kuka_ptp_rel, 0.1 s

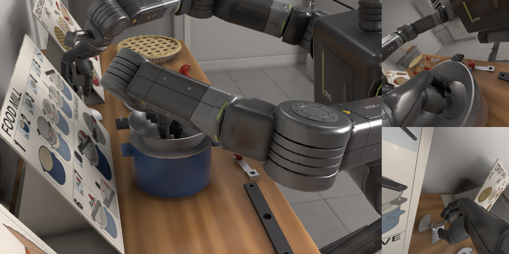R joints 114 26 -102 70 -112 87 -95, 674 -217 91, 0 -1 -100, 75 -66 0, 25, tips 15 26 124, 24 66 126, 6 66 125, -10 41 66, -21 39 60. L joints 110 32 -94 80 140 -79 -70, 480 62 96, -8 -9 -99, 44 89 -11, 6, tips 14 -35 124, 24 -58 126, 5 -54 125, -11 -43 56, -22 -42 51. Torso joints 192. Base. Camera 561 841 556, -14 -86 -49, -99 16 0

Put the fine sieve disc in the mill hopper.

R: PTP_REL {A1 -0.46, A2 0.14, A3 -0.16, A4 0.30, A5 -0.32, A6 -0.36, A7 0.42}
R: GRIP(16.7)
R: SET_thumb({thumb_x 0.0, thumb_y 1.1, thumb_z 0.0})
R: SET_index({index_x 0.0, index_y -2.1, index_z 0.0})
R: SET_middle({middle_x 0.0, middle_y -1.6, middle_z 0.0})
L: PTP_REL {A1 0.42, A2 -0.02, A3 0.32, A4 -0.09, A5 0.18, A6 -0.45, A7 0.39}
L: GRIP(13.0)
L: SET_thumb({thumb_x 0.5, thumb_y 3.1, thumb_z -0.1})
L: SET_index({index_x 0.2, index_y -4.6, index_z -0.4})
L: SET_middle({middle_x -0.1, middle_y -5.7, middle_z -0.2})
L: SET_ring({ring_x 0.1, ring_y 0.1, ring_z 1.7})
